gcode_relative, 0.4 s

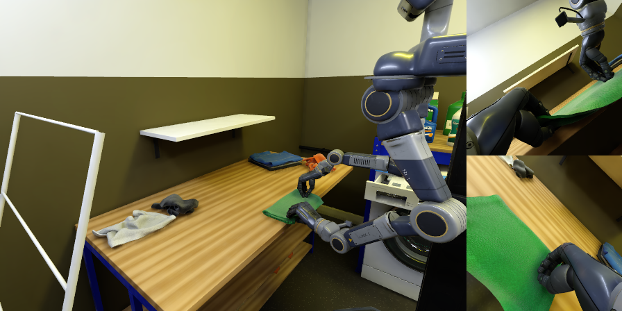R 431 -102 824, 4 1 -100, 97 24 4, 0, tips 15 42 123, 21 54 125, 4 53 125, -13 50 122, -27 51 110. L 380 112 832, 82 -23 -53, -51 14 -85, 5, tips 16 -26 124, 21 -46 124, 4 -46 125, -12 -47 122, -27 -49 109. Base. Camera -42 958 1354, 64 -72 -28, -75 -66 -3

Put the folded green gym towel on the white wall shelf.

T1 G91 G1 X-4.5 Y0.1 Z0.2
T2 G91 G1 X-4.8 Y-0.4 Z0.3 A0.0 B0.0 C0.0 S0.0
T2 M100 (thumb) 0.2 -2.7 -0.6
T2 M100 (index) -0.1 1.2 -0.6
